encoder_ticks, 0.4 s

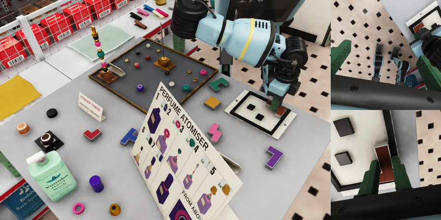R joints 122 12 -104 91 88 -76 29, 493 -3 23, 0 0 -100, -78 63 0, 22. L joints 140 33 -83 99 -74 103 -111, 501 143 282, 1 0 -100, 1 -100 0, 110. Torso joints 303. Base. Camera 1149 -288 710, -68 -9 -73, -5 100 -7
3431,2181,868,3085,3047,1183,2375,22,3641,2426,1102,3173,1205,3218,783,110,303,0,0,2048

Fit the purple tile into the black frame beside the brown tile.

3434,2181,871,3085,3049,1180,2375,31,3641,2426,1102,3173,1205,3218,783,110,303,0,0,2048
